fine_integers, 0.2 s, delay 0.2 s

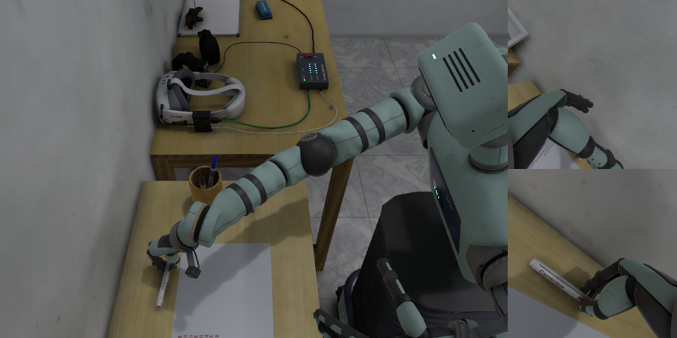R 740 65 22, 1 4 -100, 98 -22 0, 8, tips 12 28 105, 21 47 106, 6 49 105. L 423 283 386, 58 -81 6, -80 -55 22, 81, tips 13 10 103, 20 -89 104, 5 -89 105. Camera 540 479 843, 0 -65 -76, -100 0 -1
74025,6455,2234,-24340,-19503,-534,758,1159,2758,10491,2086,4665,10625,567,4887,10483,42295,28280,38627,16152,-6143,15321,8060,1268,1034,10330,1987,-8890,10432,536,-8943,10527

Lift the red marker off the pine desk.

72150,5801,6212,-24339,-19490,-518,0,1456,3859,10191,1911,4000,10392,531,4554,10341,42301,28262,38620,16157,-6148,15320,8060,1268,1034,10330,1986,-8889,10432,536,-8942,10527
